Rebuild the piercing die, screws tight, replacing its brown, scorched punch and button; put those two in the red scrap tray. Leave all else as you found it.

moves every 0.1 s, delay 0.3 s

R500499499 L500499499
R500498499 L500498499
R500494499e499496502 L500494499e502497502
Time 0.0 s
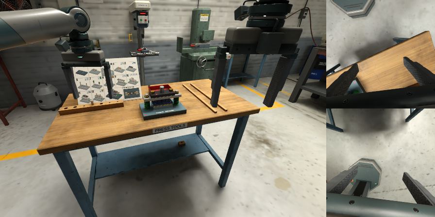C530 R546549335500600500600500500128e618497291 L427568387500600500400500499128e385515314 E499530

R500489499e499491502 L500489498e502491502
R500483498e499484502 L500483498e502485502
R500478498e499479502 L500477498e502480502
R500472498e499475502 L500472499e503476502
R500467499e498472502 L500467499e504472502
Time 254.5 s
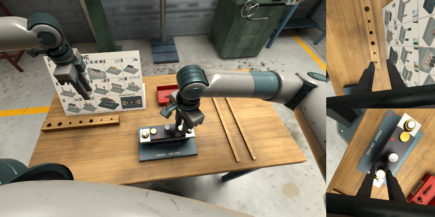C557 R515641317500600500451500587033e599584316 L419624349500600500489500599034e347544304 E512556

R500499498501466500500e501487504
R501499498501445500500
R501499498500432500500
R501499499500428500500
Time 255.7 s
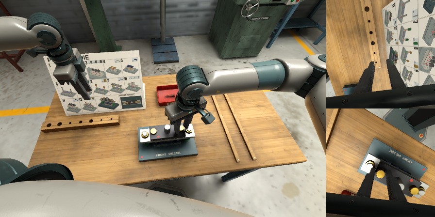C557 R515641317500600501416501446032e599572319 L418624349500600500489500599034e347544303 E512556

R501499498500427500500
R501499499500426500500
R501499498500426500500
R501499499500426500500
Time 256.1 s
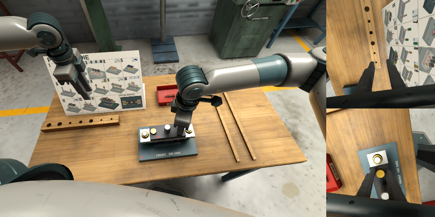C557 R515641317500600500482500402032e599568321 L419624349500600500489500599034e347544303 E512556

R501499499500427500500e498485502
R501499499500427500500
R501499499500427500500
R501499498500426500500
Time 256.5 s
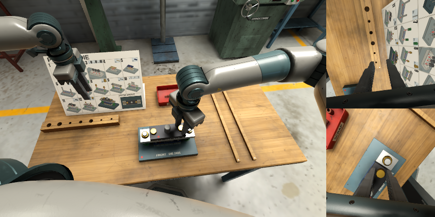C557 R515640317500600501561501421032e599563321 L419624349500600500489500599034e347544303 E512556

R501499499500426500500e496485502
R501499499500426500500
R501499499500427500500
R501499499500427500500
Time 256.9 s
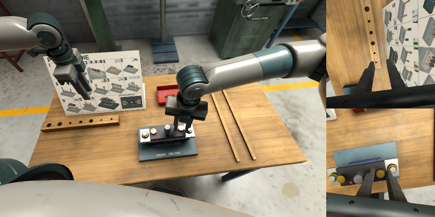C557 R515641317500600500600500491032e598558322 L418624349500600500489500599034e347544303 E512556

R500499498500427500500e495487502
R501499499501439500500
R501499499501461500500
hold
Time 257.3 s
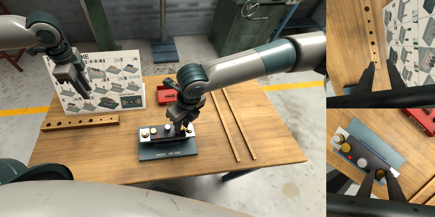C557 R515640317500600500574500568032e597553322 L419623349500600500489500599034e347544303 E512556

R501499498500494500500
hold
hold
hold
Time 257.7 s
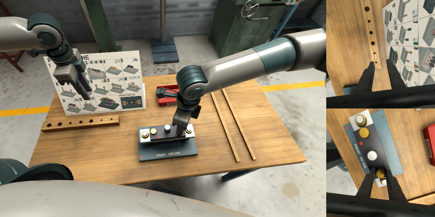C557 R515641317500600500538500593032e597551323 L418625349500600500489500599034e347544304 E512556

R500500499500500500468
hold
hold
hold
R500500499500504500500
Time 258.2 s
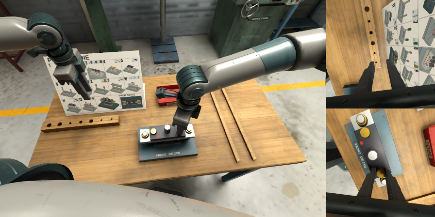C557 R515641317500600500537500593023e597551323 L419625349500600500489500599034e347544304 E512556

R501500499500523500500
R501500499500545500500
R501500499500563500500
R501500499500571500500
R500500499500573500500e503513499
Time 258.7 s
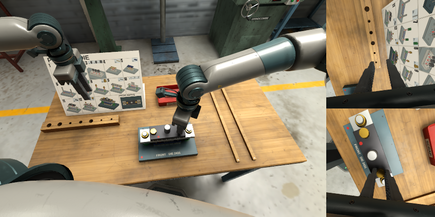C557 R515641317500600500542500591022e596551323 L418625349500600500489500599034e347544304 E512556

R500500499500574500500
R500500499500574500500
R501500499500574500500e503513498
R501500499500574500500
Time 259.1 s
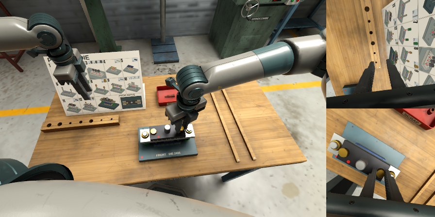C557 R515641317500600500592500539022e597555322 L418625349500600500489500599034e347544304 E512556

R501500499500573500500
R501500499500574500500e503515498
R501500499500573500500
R501500499500574501500
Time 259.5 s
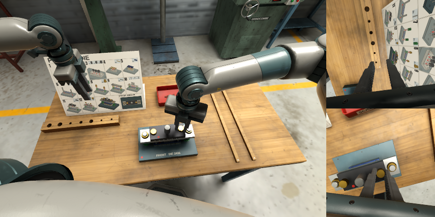C557 R515641317500600500591500458022e598560322 L418625349500600500489500599034e347544304 E512556

R501500499500574501500e502514497
R501500499500574501500
R501500499500573500500
R501500499500573500500
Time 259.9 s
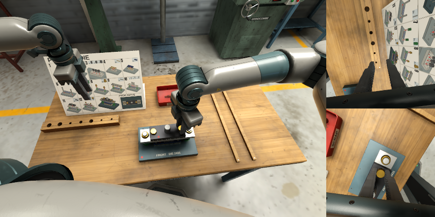C557 R515641317500600500530500405022e599564321 L419625349500600500489500599034e347544304 E512556

R501500499500573500500
R501500498500574500500e501515497
R501500498500574500500
R501500498500574500500
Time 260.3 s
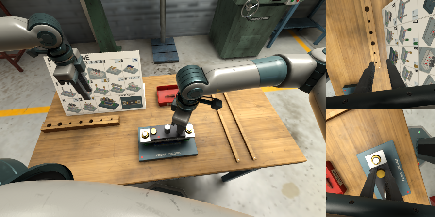C557 R515641317500600500450500413022e599569320 L419624349500600500489500599034e347544304 E512556

R501500498500574500500
R501500498500573500500
R501500498500573500500
R501500498500573500500e499519495
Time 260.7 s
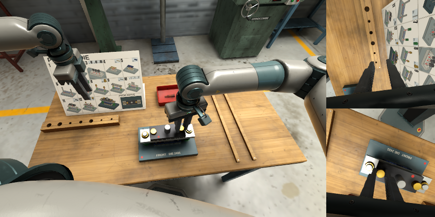C557 R515641317500600500402500478022e599574319 L419624349500600500489500599034e347544304 E512556

R500500498500570500500
R500500499500551500500
hold
R500500499500511500500
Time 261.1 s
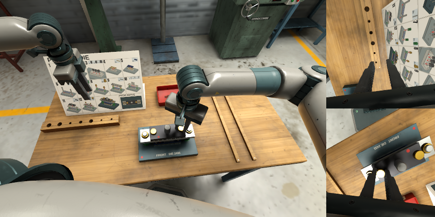C557 R515641317500600500418500557022e599580317 L419624349500600500489500599034e347544303 E512556

hold
hold
hold
R501500498500500500510
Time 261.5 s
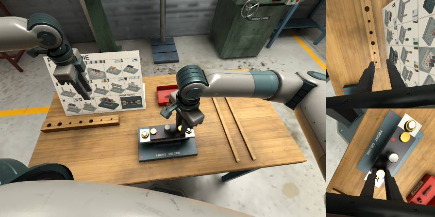C557 R515641317500600500450500587022e598584317 L418624349500600500489500599034e347544304 E512556

R501500498500500500509
hold
R501499499
R501499499501487500500
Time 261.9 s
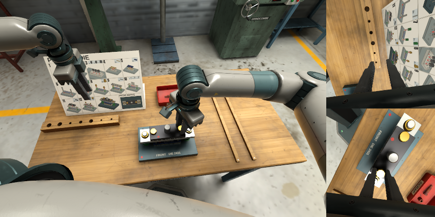C557 R515641317500600500451500587033e598584317 L418624349500600500489500599034e347544304 E512556

R501499499501465500500
R501499499500444500500e502482505
R501499499500432500500
R500498499500428500500
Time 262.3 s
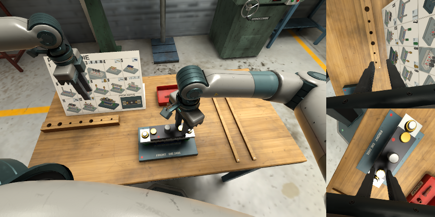C557 R515641317500600500446500584031e599584317 L418624349500600500489500599034e347544304 E512556

R500499498500427501500
R501499499500427501500
R501499499500427500500e501481504
R501499499500427500500
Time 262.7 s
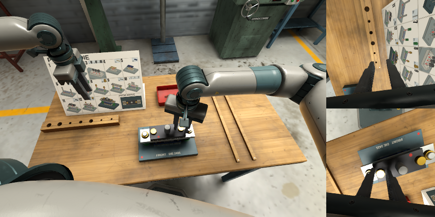C557 R515641317500600500403500526031e599578318 L419624349500600500489500599034e347544303 E512556

R500499498500427500500
R500499498500426500500
R501499499500426500500
R501498499500426500500e500483503
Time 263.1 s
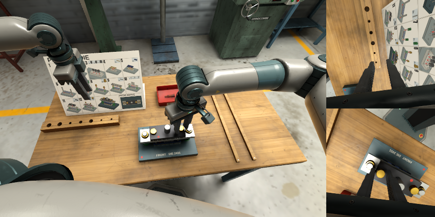C557 R515641317500600500416500446031e599572320 L418624349500600500489500599034e347544304 E512556

R501499499500427500500
R501499499500427500500
R501499498500427500500
R501499498500426500500e500485502
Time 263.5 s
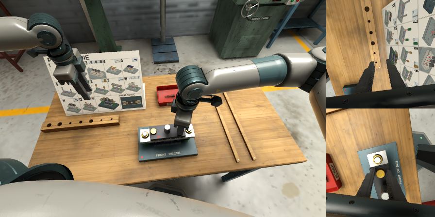C557 R515641317500600500483500401031e599568320 L418624349500600500489500599034e347544303 E512556

R501499499500426500500
R501499499500426500500
R500499499500427500500
R501499499500427500500
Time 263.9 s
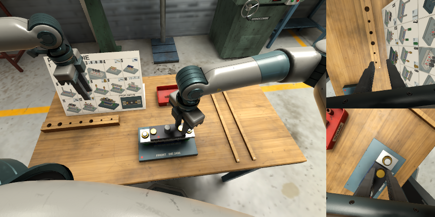C557 R515641317500600500561500421031e599563321 L418625349500600500489500599034e347544304 E512556

R501499498500427500500e496485502
R501499499500426500500
R501499499500426500500
R501499499500426500500
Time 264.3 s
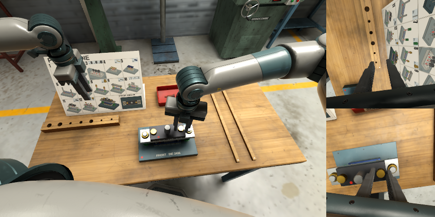C557 R515641317500600500600500491031e598559322 L419625349500600500489500599034e347544304 E512556

R501499499500427500500
R501499498500439500500e496490502
R501499499500461500500
hold
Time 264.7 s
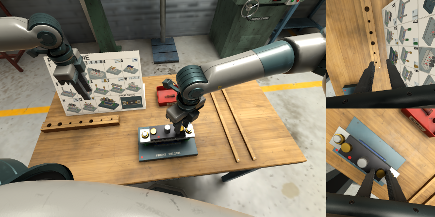C557 R515641317500600500574500568031e597554322 L419625349500600500489500599034e347544304 E512556

hold
hold
hold
R500499498501500500469
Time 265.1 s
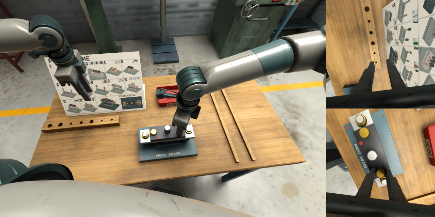C557 R515642317500600500538500593031e597552323 L419626349500600500489500599034e347544304 E512556

hold
hold
hold
R501499499500504500500
R501499499500523500500
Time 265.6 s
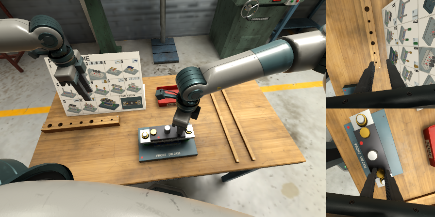C557 R515642317500600500537500593023e596552323 L418626349500600500489500599034e347544304 E512556

R501499499500545500500
R501499499500563500500
R501499498500570500500
R501499498500573500500e504514498
R501499498500573500500
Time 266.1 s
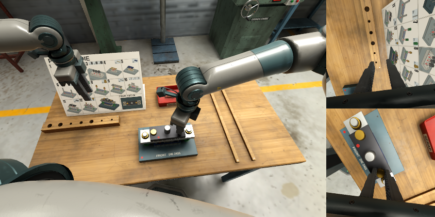C557 R515642317500600500555500584023e597553323 L418626349500600500489500599034e347544304 E512556

R501499498500574500500
R501499498500574500500e503514498
R501499498500574500500
R501499498500573500500
